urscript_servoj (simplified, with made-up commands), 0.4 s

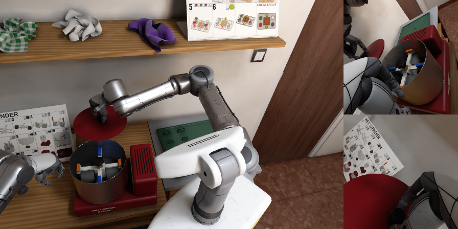R joints 87 52 -80 110 57 -71 79, 704 -92 1147, 2 0 -100, 100 9 2, 14, tips 15 28 134, 20 69 136, 7 49 67, -11 47 60. L joints 51 67 -35 125 98 -70 -20, 552 195 1128, 9 1 -100, -13 99 0, 10, tips 15 -32 134, 16 -70 136, 7 -46 80, -11 -43 71. Torso joints 802. Base. Camera -50 270 1915, 49 -55 -67, -69 -72 7
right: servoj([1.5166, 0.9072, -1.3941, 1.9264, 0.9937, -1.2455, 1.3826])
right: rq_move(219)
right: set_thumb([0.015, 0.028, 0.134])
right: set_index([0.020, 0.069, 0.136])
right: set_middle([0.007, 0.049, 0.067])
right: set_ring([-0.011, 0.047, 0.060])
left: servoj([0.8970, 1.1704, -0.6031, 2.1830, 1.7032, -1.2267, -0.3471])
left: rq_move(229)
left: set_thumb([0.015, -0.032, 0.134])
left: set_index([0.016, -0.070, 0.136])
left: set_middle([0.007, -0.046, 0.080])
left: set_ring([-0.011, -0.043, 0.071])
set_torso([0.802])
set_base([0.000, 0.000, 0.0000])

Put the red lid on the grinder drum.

right: servoj([1.5265, 0.8516, -1.3857, 2.0845, 0.9688, -1.3757, 1.5525])
right: rq_move(255)
right: set_thumb([0.022, 0.056, 0.125])
right: set_index([0.021, 0.042, 0.125])
right: set_middle([0.007, 0.049, 0.068])
right: set_ring([-0.011, 0.046, 0.060])
left: set_middle([0.007, -0.047, 0.079])
set_base([0.000, 0.000, 0.0001])
